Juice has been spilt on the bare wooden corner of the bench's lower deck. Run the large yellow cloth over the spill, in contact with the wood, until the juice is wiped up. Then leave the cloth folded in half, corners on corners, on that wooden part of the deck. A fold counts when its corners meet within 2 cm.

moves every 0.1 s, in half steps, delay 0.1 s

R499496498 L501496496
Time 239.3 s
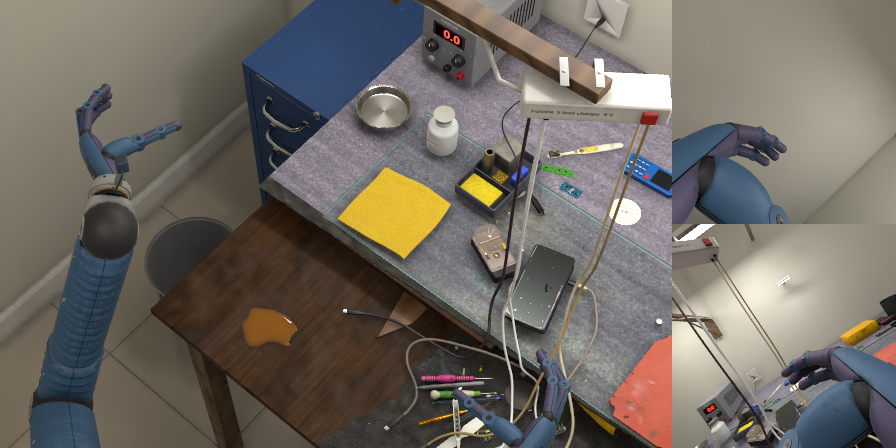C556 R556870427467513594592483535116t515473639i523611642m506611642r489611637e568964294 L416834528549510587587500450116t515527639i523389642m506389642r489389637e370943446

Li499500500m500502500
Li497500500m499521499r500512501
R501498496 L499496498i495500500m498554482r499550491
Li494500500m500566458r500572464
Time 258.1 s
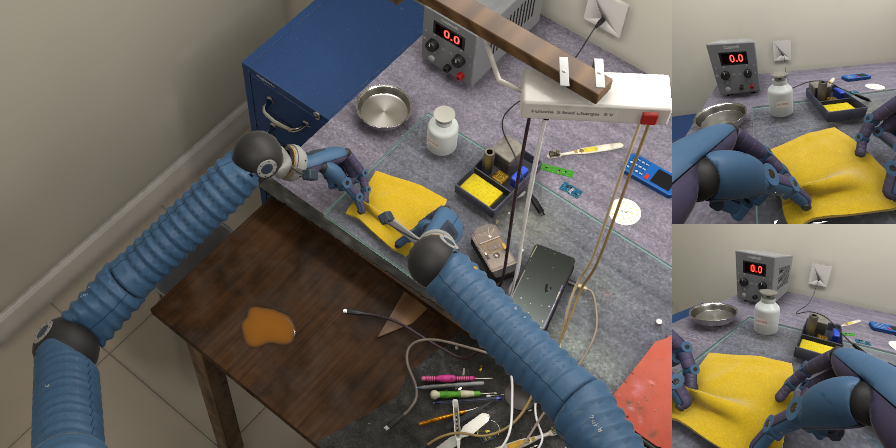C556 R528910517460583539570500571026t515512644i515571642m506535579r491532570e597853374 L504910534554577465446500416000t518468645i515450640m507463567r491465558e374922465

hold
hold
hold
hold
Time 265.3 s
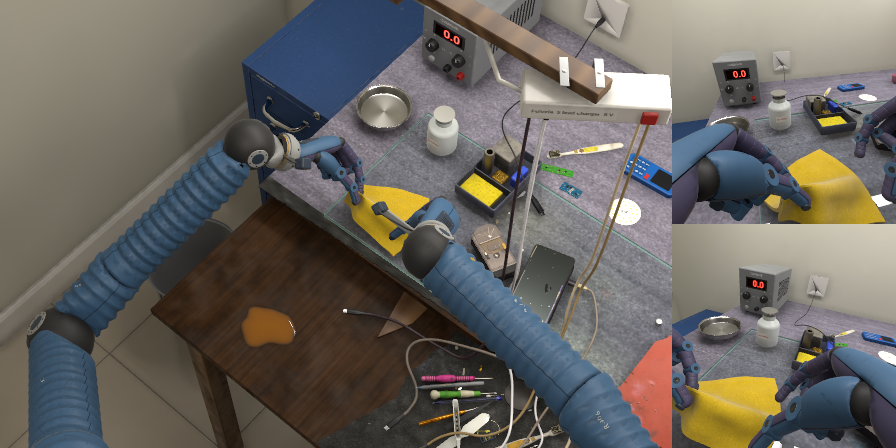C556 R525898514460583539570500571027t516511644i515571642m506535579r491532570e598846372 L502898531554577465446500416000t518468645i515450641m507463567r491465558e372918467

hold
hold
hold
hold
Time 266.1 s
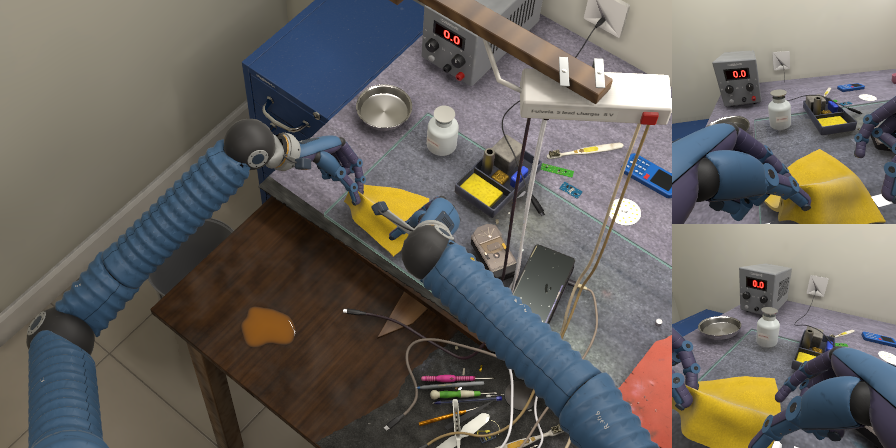C556 R525898514460583539570500571027t516511644i515571642m506535579r491532570e598846372 L502898531554577465446500416000t518468645i515450641m507463567r491465558e372918467

hold
hold
hold
hold
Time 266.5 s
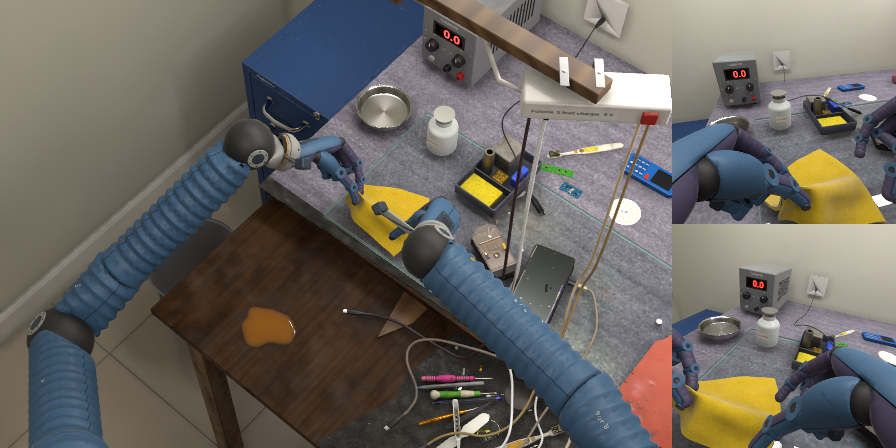C556 R525898514460583539570500571027t516511644i515571642m506535579r491532570e598846372 L502898531554577465446500416000t518468645i515450641m507463567r491465558e372918467

hold
hold
hold
hold
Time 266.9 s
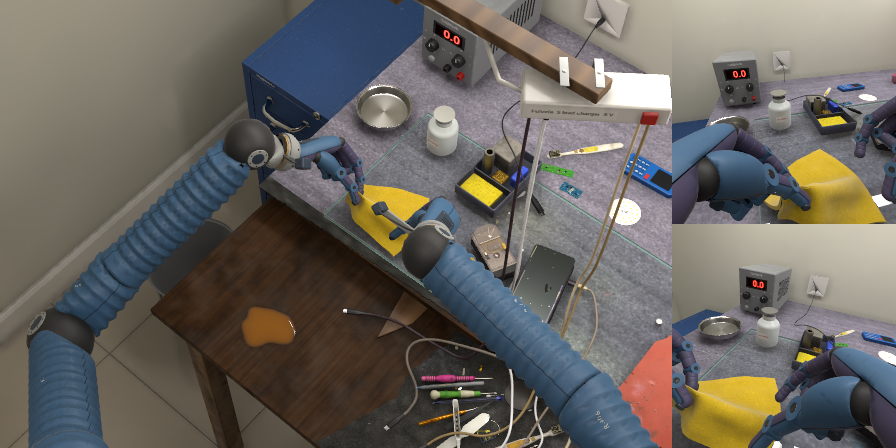C556 R525898514460583539570500571027t516511644i515571642m506535579r491532570e598846372 L502898531554577465446500416000t518468645i515450641m507463567r491465558e372918467

hold
hold
hold
hold
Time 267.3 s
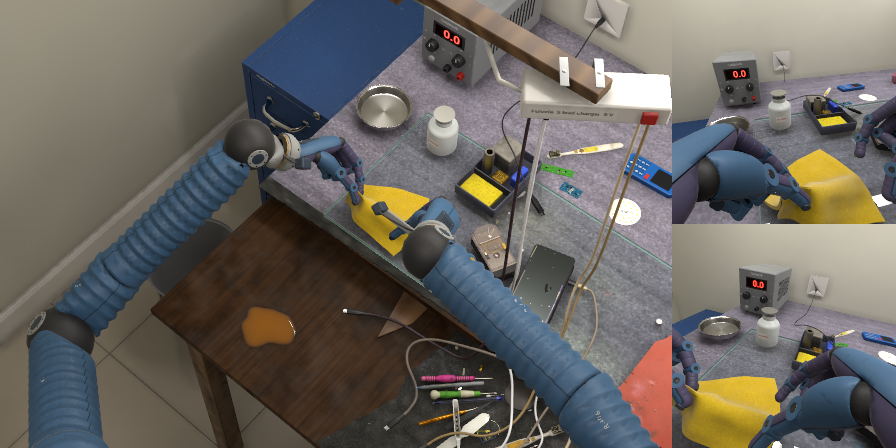C556 R525898514460583539570500571027t516511644i515571642m506535579r491532570e598846372 L502898531554577465446500416000t518468645i515450641m507463567r491465558e372918467

hold
hold
hold
hold
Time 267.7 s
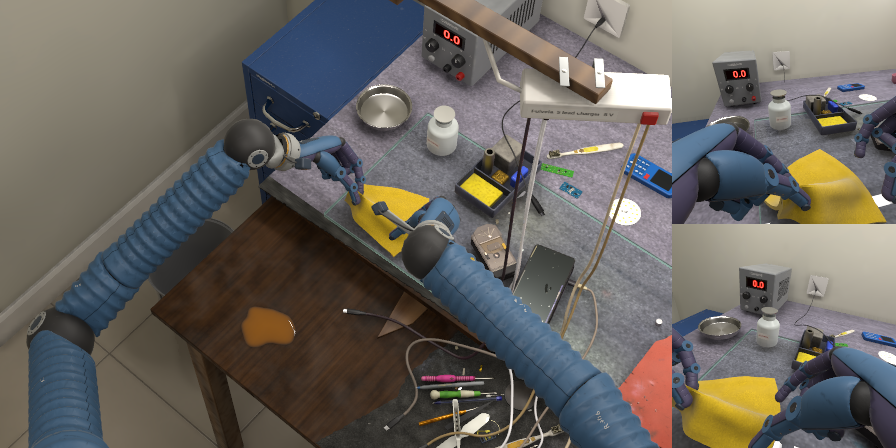C556 R525898514460583539570500571027t516511644i515571642m506535579r491532570e598846372 L502898531554577465446500416000t518468645i515450641m507463567r491465558e372918467

hold
hold
hold
hold
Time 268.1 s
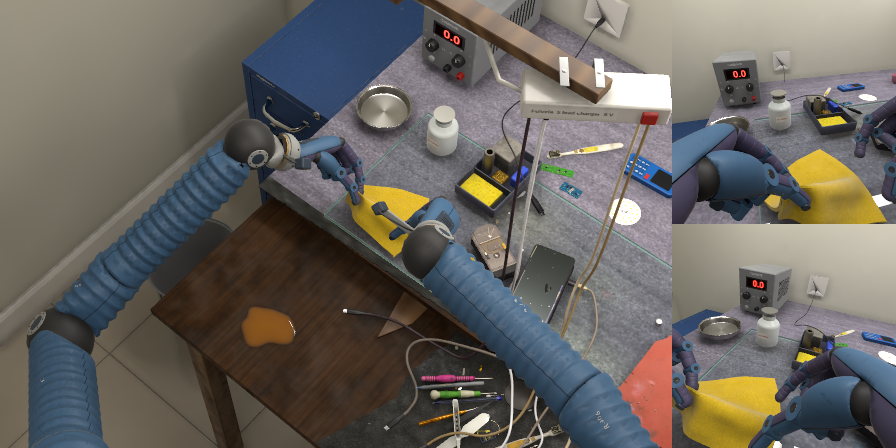C556 R525898514460583539570500571027t516511644i515571642m506535579r491532570e598846372 L502898531554577465446500416000t518468645i515450641m507463567r491465558e372918467

hold
hold
hold
hold
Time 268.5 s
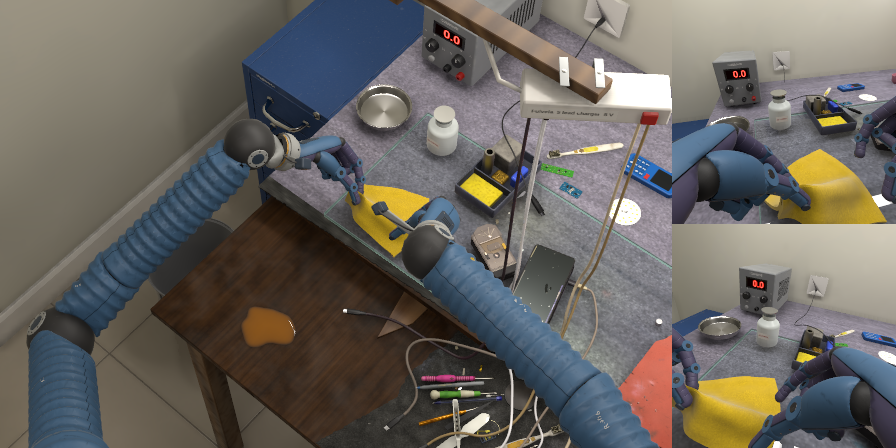C556 R525898514460583539570500571027t516511644i515571642m506535579r491532570e598846372 L502898531554577465446500416000t517468645i515450641m507463567r491465558e372918467

hold
hold
hold
hold
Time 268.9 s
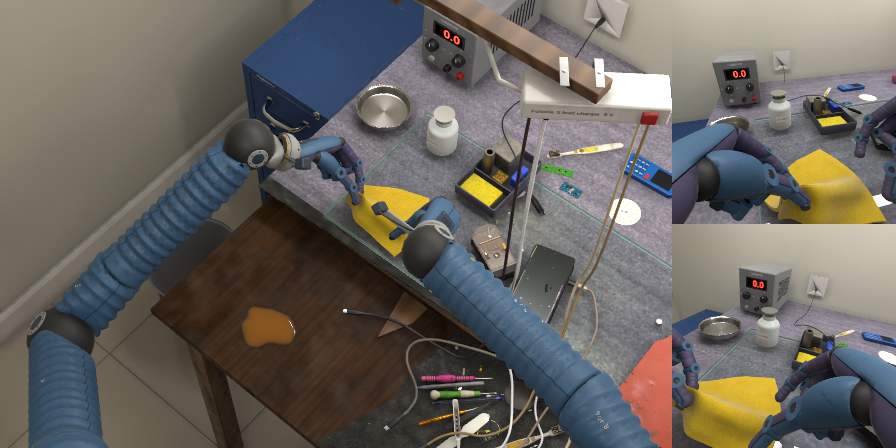C556 R525898514460583539570500571027t516511644i515571642m506535579r491532570e598846372 L502898531554577465446500416000t517468645i515449641m507463567r491465558e372918467

hold
hold
hold
hold
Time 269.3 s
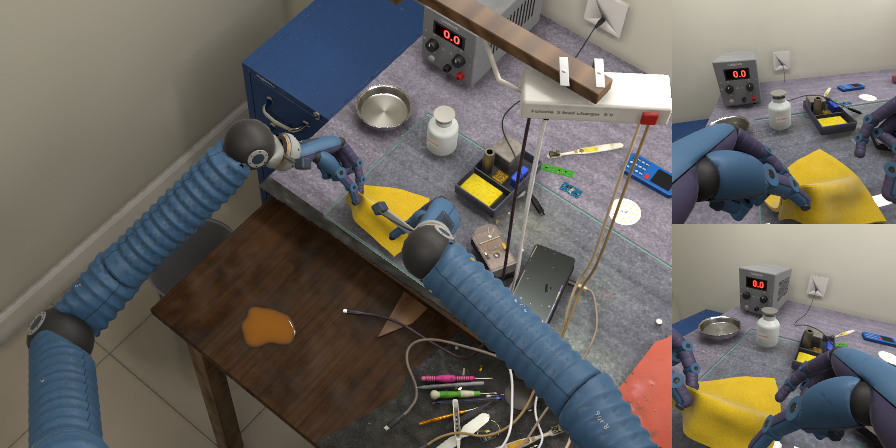C556 R525898514460583539570500571027t516511644i515571642m506535579r491532570e598846372 L502898531554577465446500416000t517468645i515449641m507463567r491465558e372918467

hold
hold
hold
hold
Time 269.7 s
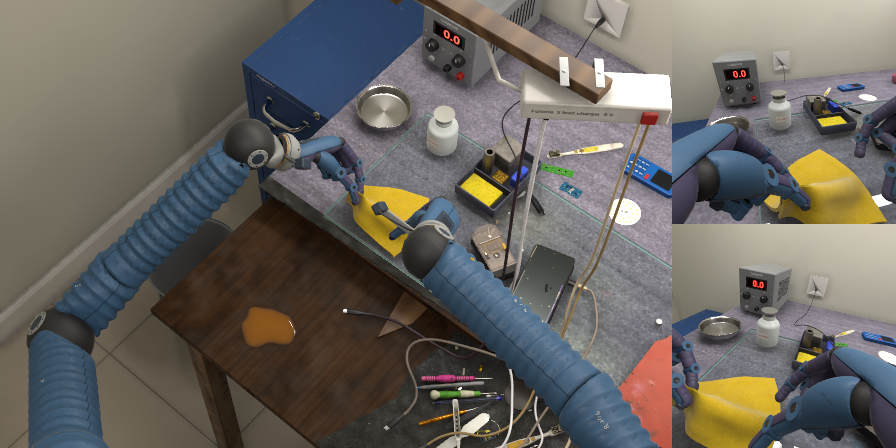C556 R525898514460583539570500571027t516511644i515571642m506535579r491532570e598846372 L502898531554577465446500416000t517468645i515449641m507463567r491465558e372918467

hold
hold
hold
hold
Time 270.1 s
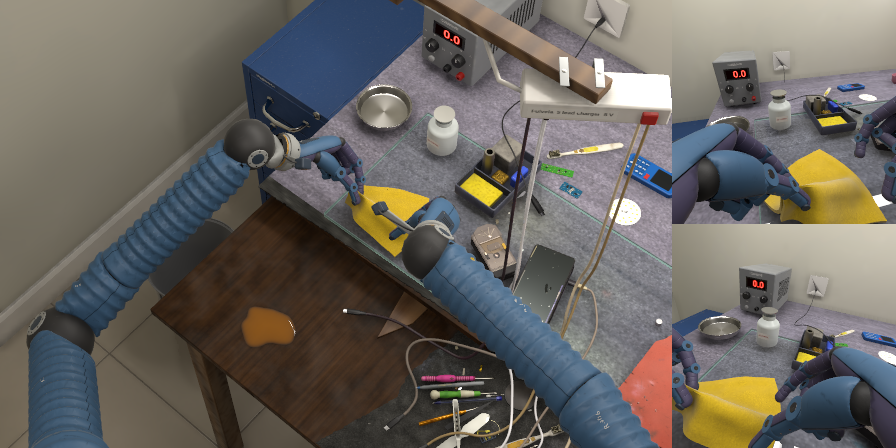C556 R525898514460583539570500571027t516511644i515571642m506535579r491532570e598846372 L502898531554577465446500416000t517468645i515449641m507463567r491465558e372918467

hold
hold
hold
hold
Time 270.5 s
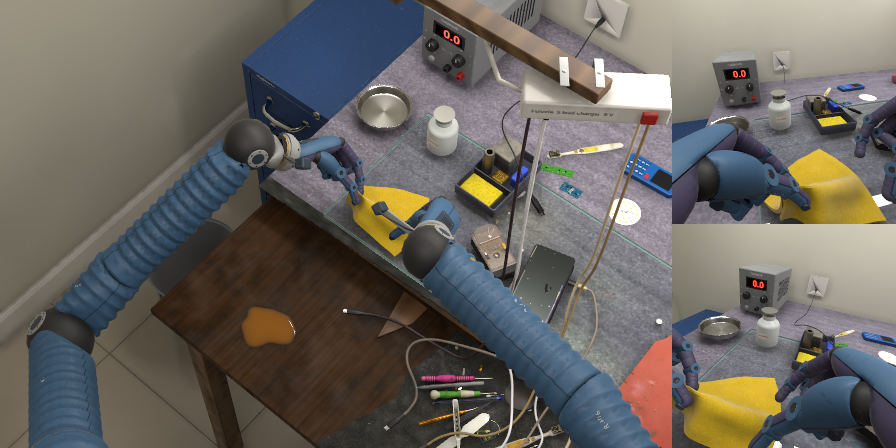C556 R525898514460583539570500571027t516511644i515571642m506535579r491532570e598846372 L502898531554577465446500416000t517467645i515449641m507463567r491465558e372918467

hold
hold
hold
hold
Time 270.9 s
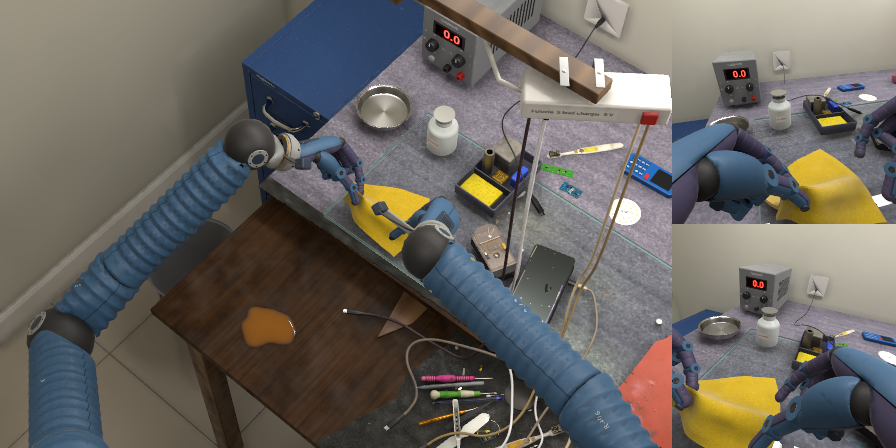C556 R525898514460583539570500571027t516511644i515571642m506535579r491532570e598846372 L502898531554577465446500416000t516468645i515449641m507463567r491465558e372918467

hold
hold
hold
hold
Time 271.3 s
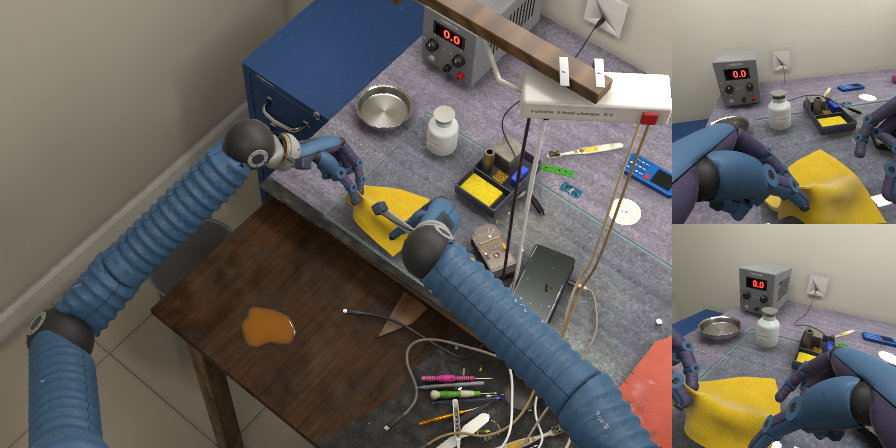C556 R525898514460583539570500571027t516511644i515571642m506535579r491532570e598846372 L502898531554577465446500416000t516468645i515449641m507463567r491465558e372918467

hold
hold
hold
hold
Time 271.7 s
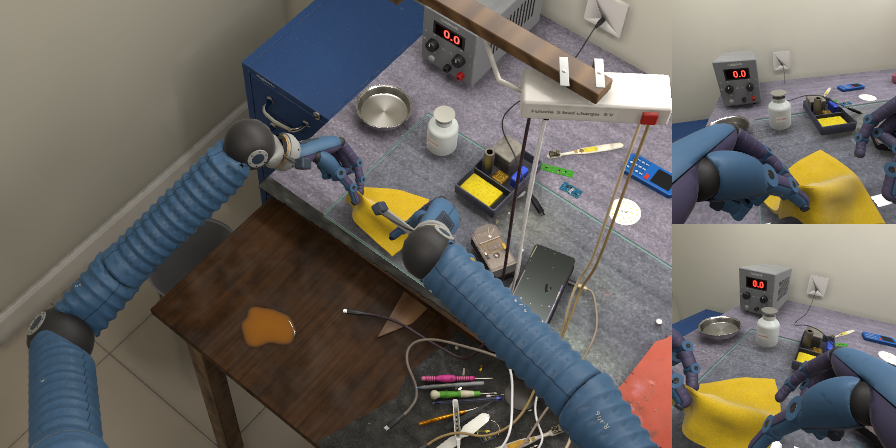C556 R525898514460583539570500571027t516511644i515571642m506535579r491532570e598846372 L502898531554577465446500416000t516468645i515449641m507463567r491465558e372918467

hold
hold
hold
hold
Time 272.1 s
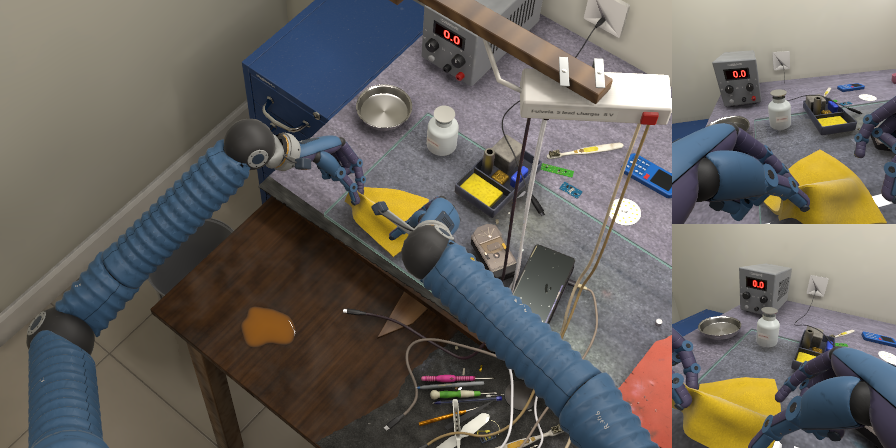C556 R525898514460583539570500571027t516511644i515571642m506535579r491532570e598846372 L502898531554577465446500416000t516468645i515449641m507463567r491465558e372918467

hold
hold
hold
hold
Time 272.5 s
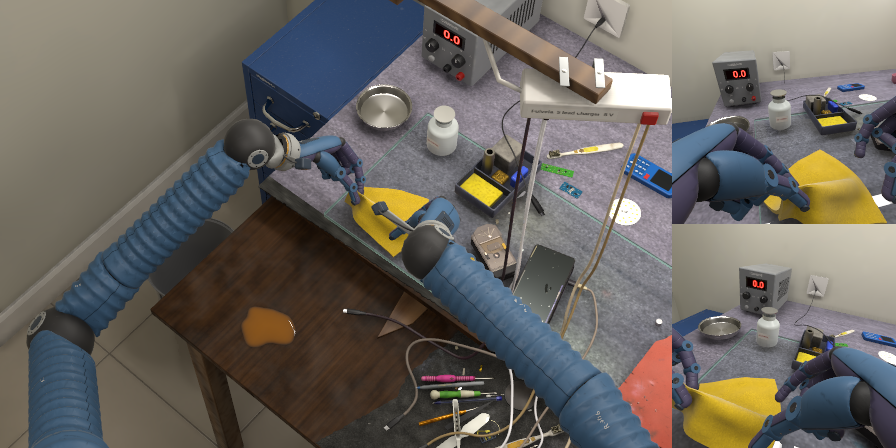C556 R525898514460583539570500571027t516511644i515571642m506535579r491532570e598846372 L502898531554577465446500416000t516468645i515449641m507463567r491465558e372918467

hold
hold
hold
hold
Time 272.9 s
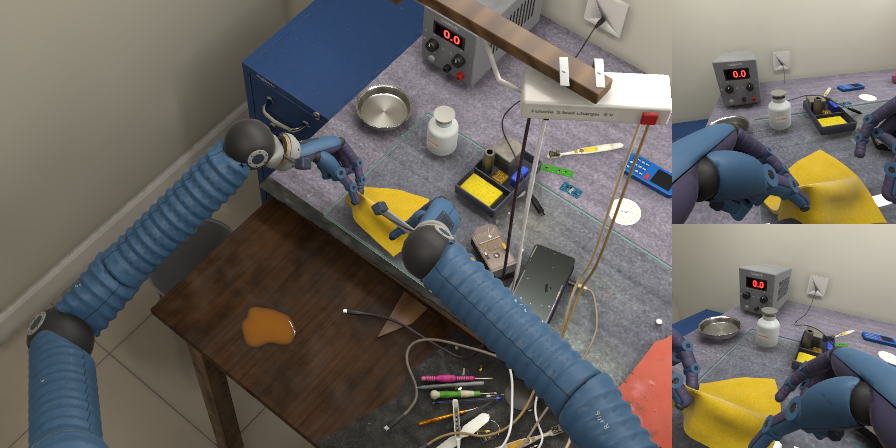C556 R525898514460583539570500571027t516511644i515571642m506535579r491532570e598846372 L502898531554577465446500416000t516468645i515449641m507463567r491465558e372918467

hold
hold
hold
hold
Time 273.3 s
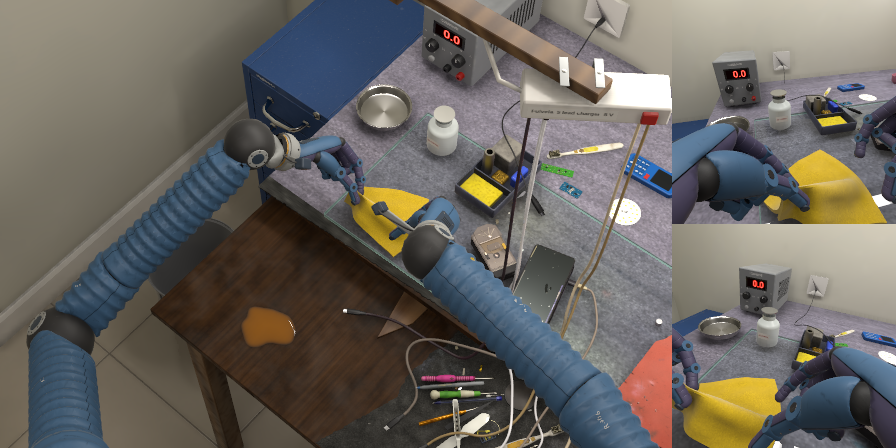C556 R525898514460583539570500571027t516511644i515571642m506535579r491532570e598846372 L502898531554577465446500416000t516468645i515449641m507463567r491465558e372918467

hold
hold
hold
R498516507 L502502501
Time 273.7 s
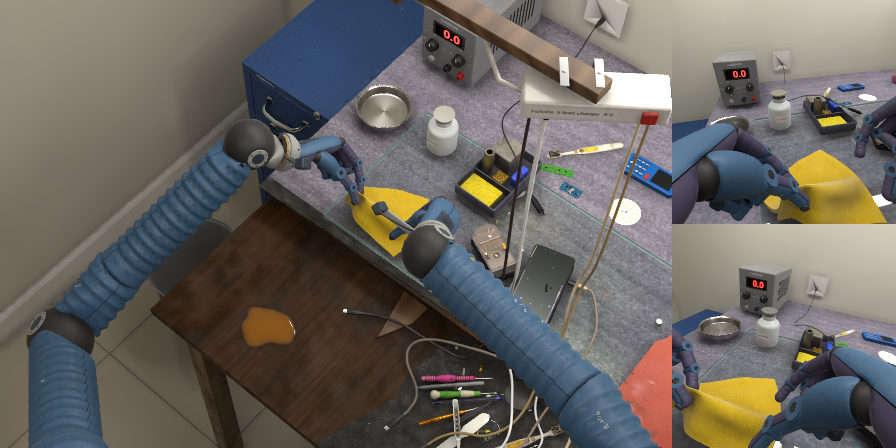C556 R525898514460583539570500571027t516511644i515571642m506535579r491532570e598846372 L502898531554577465446500416000t516468645i515449641m507463567r491465558e372918467

R498534515 L505508503
R496544518e481530520 L507514504
R499538513 L507512504
R499530504 L505508503
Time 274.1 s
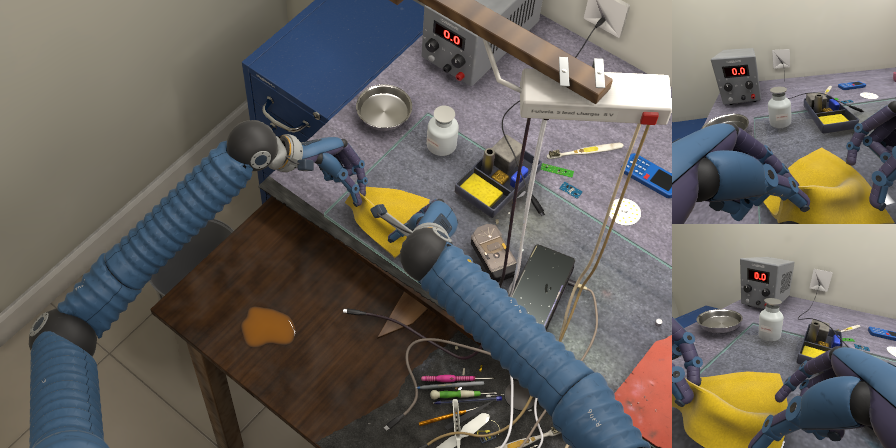C556 R524906518460583539570500571027t516511644i515571642m506535579r491532570e595851375 L503901532554577465446500416000t516468645i515449641m507463567r491465558e373919467

R502526499 L502506501
R499514498 L502502499
hold
hold
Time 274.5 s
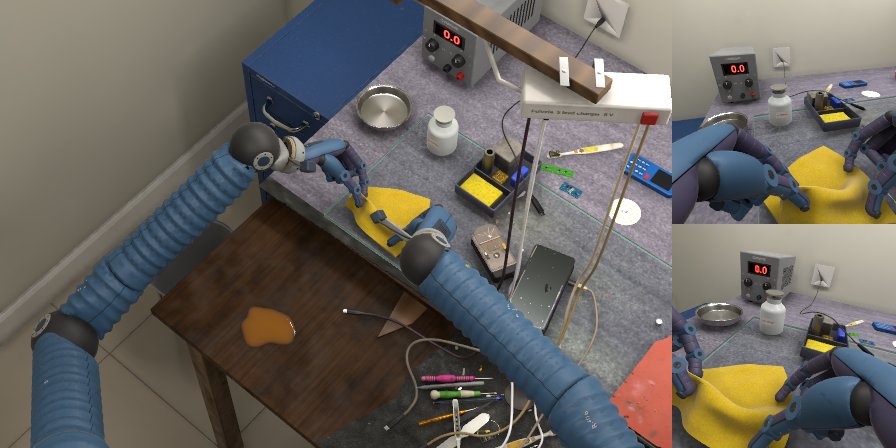C556 R524910518460583539570500571027t516511644i515571642m506535579r491532570e595854375 L504903533554577465446500416000t516468645i515449641m507463567r491465558e374919467

Ri499501501
hold
Rt497501500
hold
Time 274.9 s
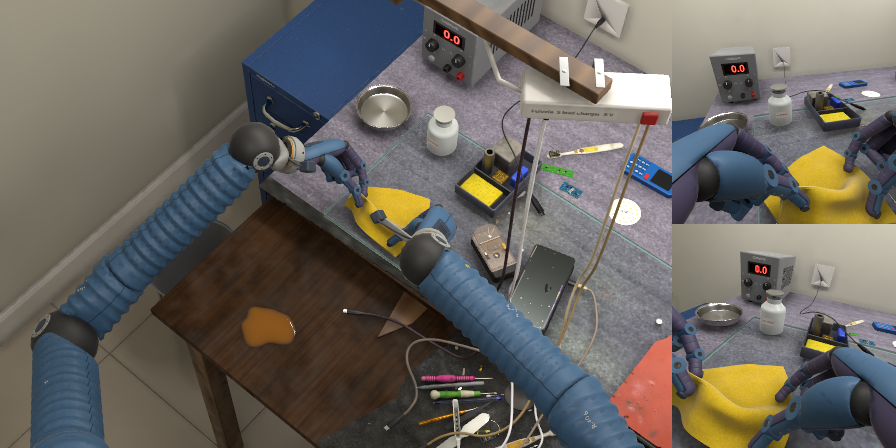C556 R524910518460583539570500571027t516511644i515571642m506535579r491532570e595854375 L503903533554577465446500416000t516468645i515449641m507463567r491465558e374919467

hold
Rt497501500
hold
Ri500501500 Li502515493
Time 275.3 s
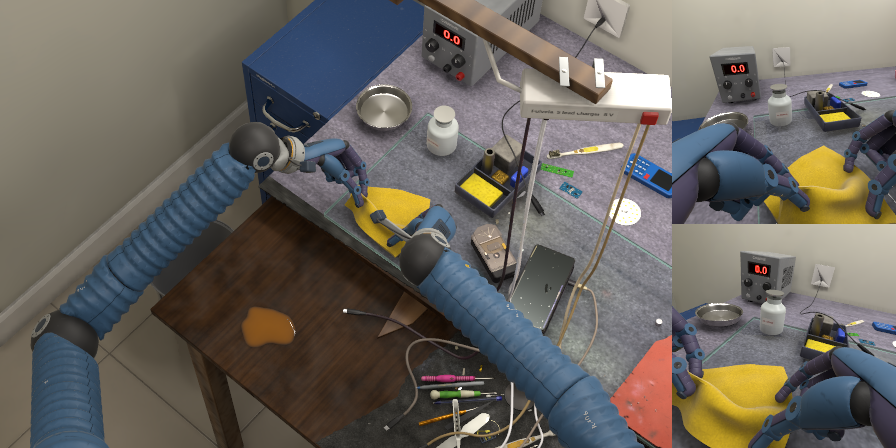C556 R524910518460583539570500571027t516511644i515571642m506535579r491532570e595854375 L503903533554577465446500416000t516468645i515449641m507463567r491465558e374919467

Rt496501500
hold
hold
hold
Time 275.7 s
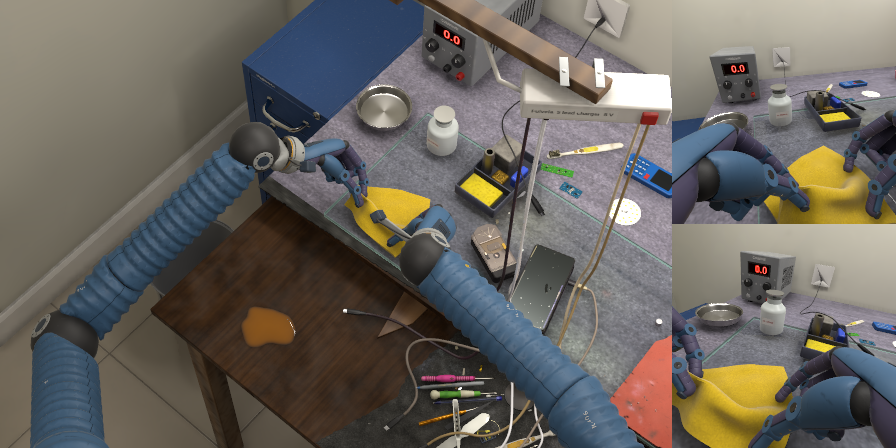C556 R524910518460583539570500571027t516511644i515571642m506535579r491532570e595854375 L503903533554577465446500416000t516468645i515449641m507463567r491465558e374919467

hold
Rt496502500
hold
hold
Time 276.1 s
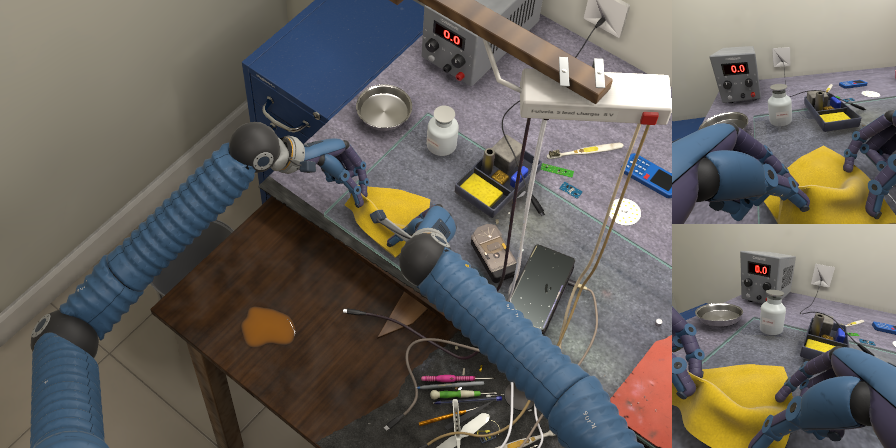C556 R524910518460583539570500571027t515511644i515571642m506535579r491532570e595854375 L503903533554577465446500416000t516468645i515449641m507463567r491465558e374919467

hold
Rt495502500
hold
hold
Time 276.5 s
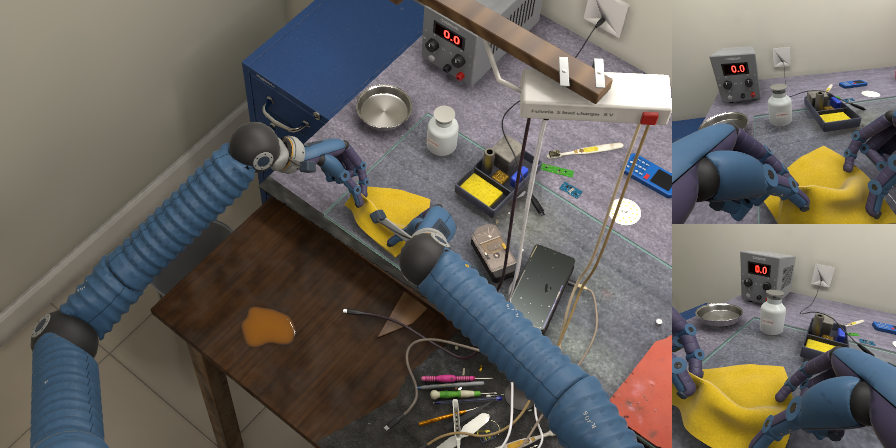C556 R524910518460583539570500571027t515511644i515571642m506535579r491532570e595854375 L503903533554577465446500416000t516467645i515449641m507463567r491465558e374919467

Ri501500500
hold
hold
hold
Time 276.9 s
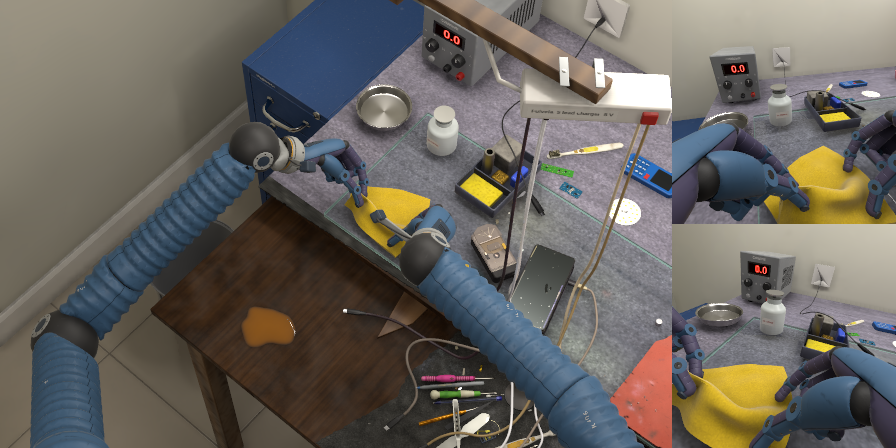C556 R524910518460583539570500571027t515511644i516571642m506535579r491532570e595854375 L503903533554577465446500416000t516467645i515449641m507463567r491465558e374919467

hold
Ri499500500
hold
hold
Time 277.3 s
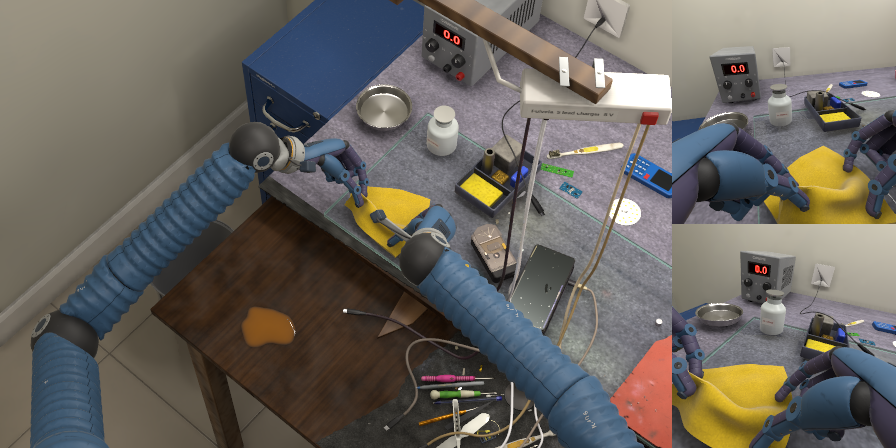C556 R524910518460583539570501571027t515511644i515571642m506535579r491532570e595854375 L503903533554577465446500416000t516467645i515449641m507463567r491465558e374919467

hold
hold
hold
Rt496502499
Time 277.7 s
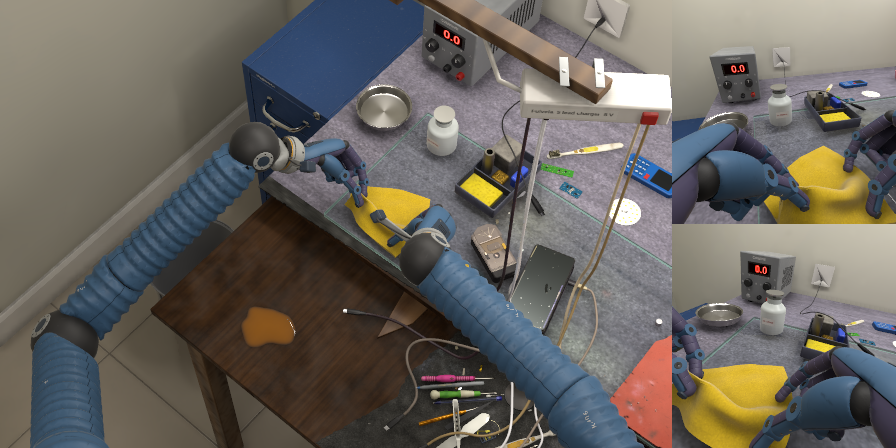C556 R524910518460583539570500571027t515511644i515571642m506535579r491532570e595854375 L503903533554577465446500416000t516467645i515449641m507463567r491465558e374919467

hold
hold
Rt496500499
hold
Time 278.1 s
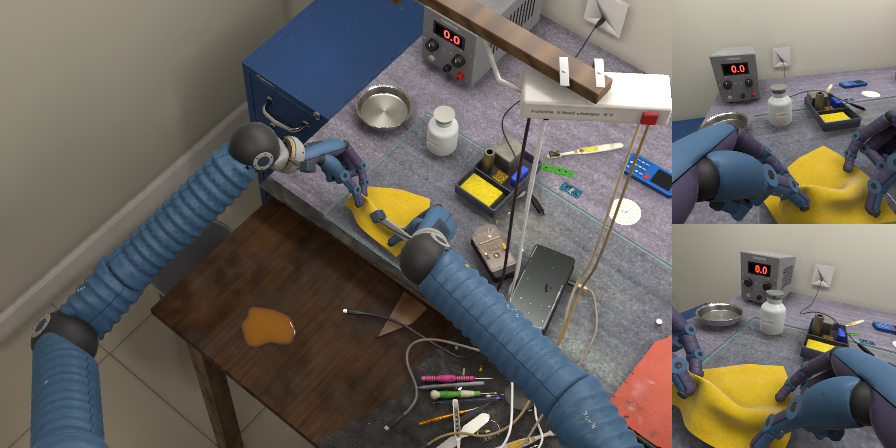C556 R524910518460583539570500571026t515513644i515571642m506535579r491532570e595854375 L503903533554577465446500416000t516467645i515449641m507463567r491465558e374919467

hold
Rt495499499
Rt495498499
hold
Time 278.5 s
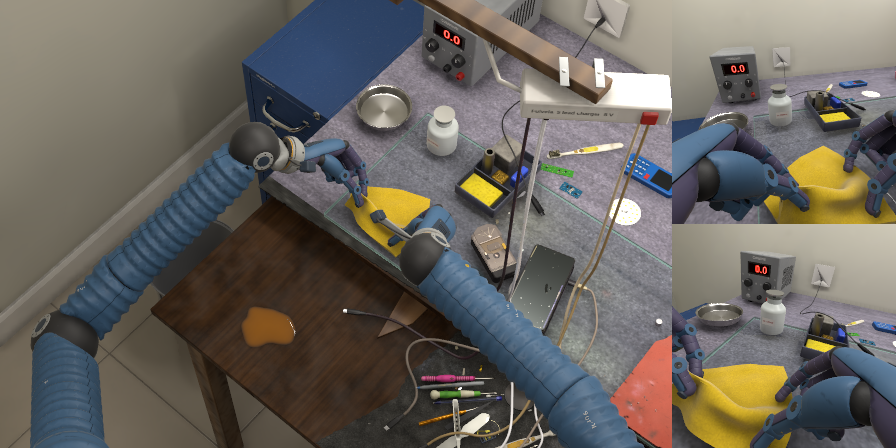C556 R524910518460583539570500571026t515513644i515571642m506535579r491532570e595854375 L503903533554577465446500416000t516467645i515449641m507463567r491465558e374919467

hold
hold
Rt496498499
hold
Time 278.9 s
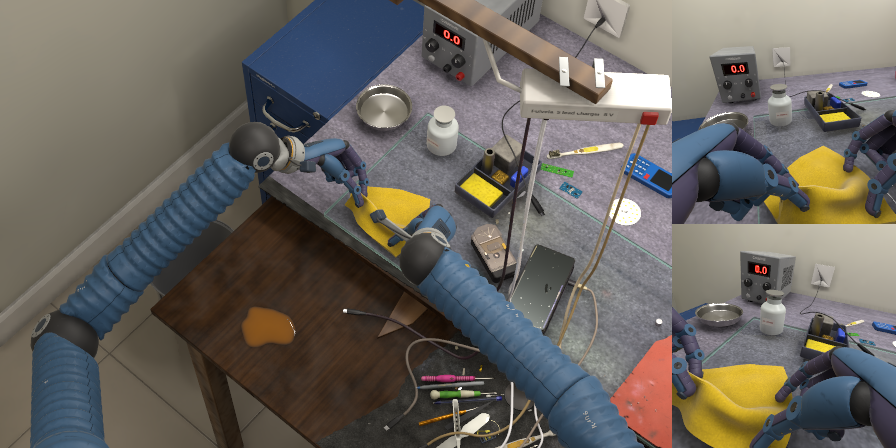C556 R524910518460583539570500571026t515512644i515571642m506535579r491532570e595854375 L503903533554577465446500416000t516467645i515449641m507463567r491465558e374919467

hold
hold
hold
Rt496498499
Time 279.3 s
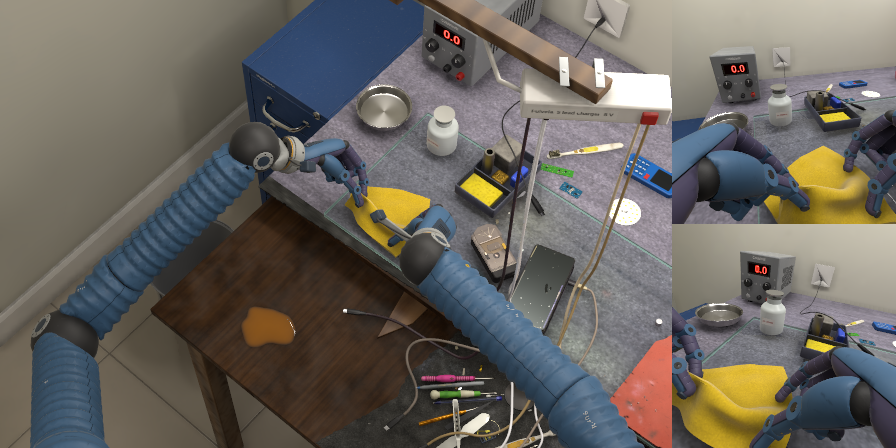C556 R524910518460583539570500571026t515512644i515571642m506535579r491532570e595854375 L503903533554577465446500416000t516467645i515449641m507463567r491465558e374919467

hold
hold
hold
Rt497499499i500499500
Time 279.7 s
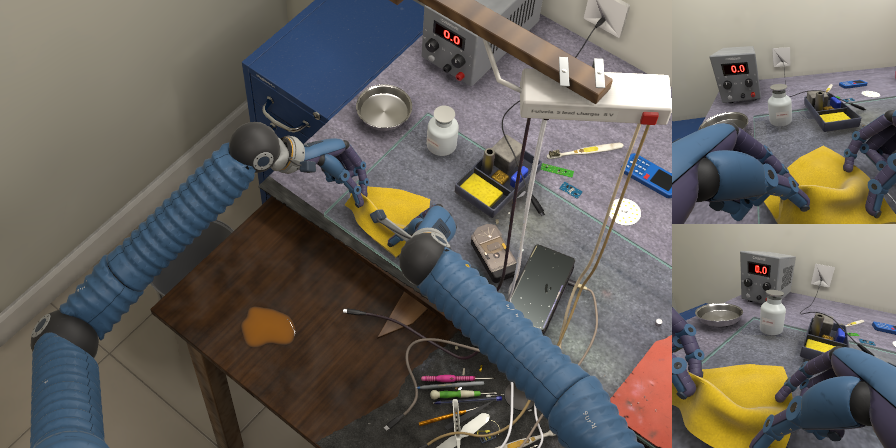C556 R524910518460583539570500571027t515512644i515571642m506535579r491532570e595854375 L503903533554577465446500416000t516467645i515449641m507463567r491465558e374919467

Rt499504500i500496500
Rt500505500i500495500
Rt500505500i500495500
Rt499505500i500495500
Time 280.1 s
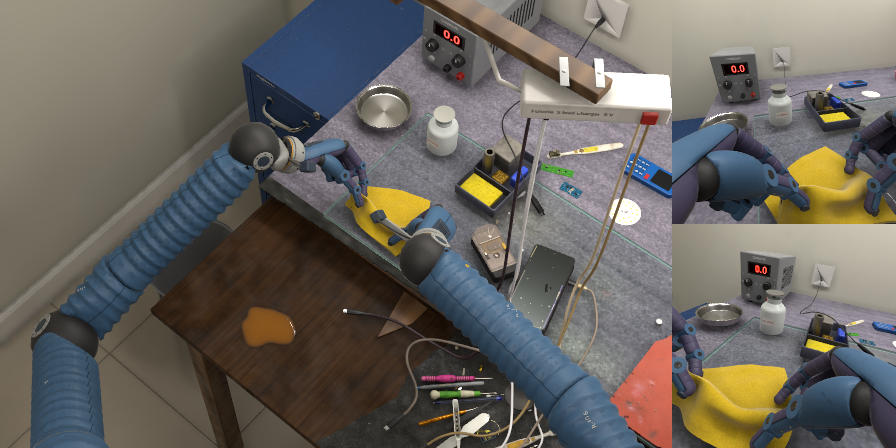C556 R524910518460583539570500571021t517515644i515566642m506536579r491532570e595854375 L503903533554577465446500416000t516467645i515449641m507463567r491465558e374919467

Rt498505500i500495500m500499501
Rt498505500i500495500
Rt498505500i500495500
Rt498505500i500495500
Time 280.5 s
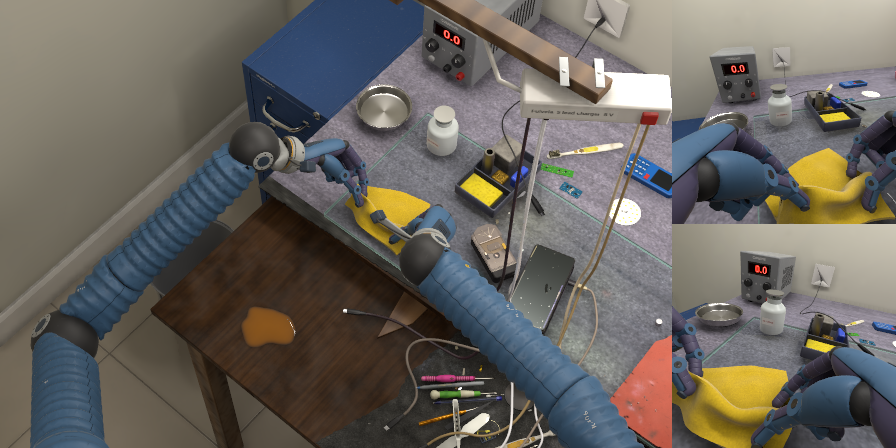C556 R524910518460583539570500571015t517518645i515560642m506536579r491532570e595854375 L503903533554577465446500416000t516467645i515449641m507463567r491465558e374919467

Rt498505500i500495500
Rt498505500i500495500
Rt498505500i500495500
Rt498505500i500495500
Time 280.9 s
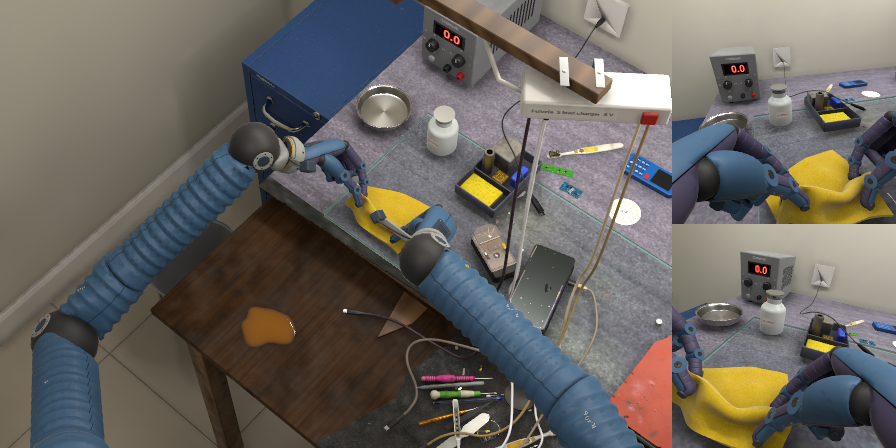C556 R524910518460583539570500571009t517521645i516554642m506535579r491532570e595854375 L503903533554577465446500416000t516467645i515449641m507463567r491465558e374919467

Rt498505500i500495500
Rt498505500i500495500
Ri499495500
Rt498505500i500495500
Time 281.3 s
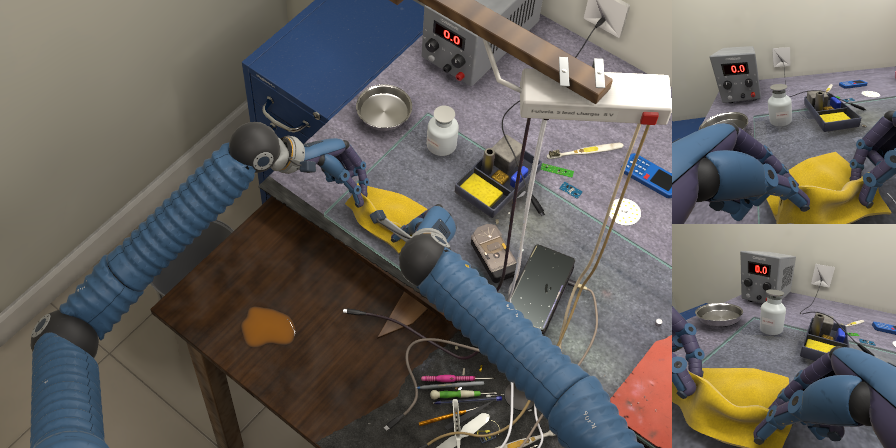C556 R524910518460583539570500571003t517524645i515548643m506535579r491532570e595854375 L503903533554577465446500416000t516467645i515449641m507463567r491465558e374919467

Ri500494500
Ri500494500
Ri500495499
Rt498502500
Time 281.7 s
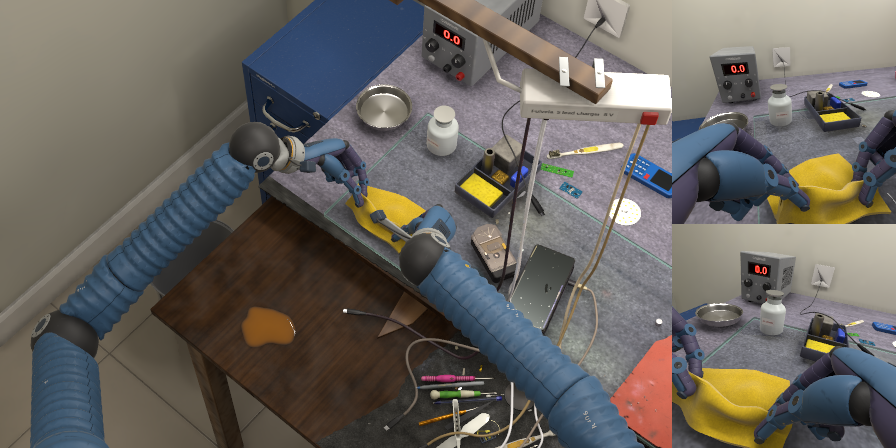C556 R524910518460583539570500571001t517524645i515544644m506535579r491532570e595854375 L503903533554577465446500416000t516467645i515449641m507463567r491465558e374919467

Rt499510500i502489494m501499499r500500498
Rt499518500i503482491m501500496r500500496
Rt499522499i504480489
Rm500500496r500501496
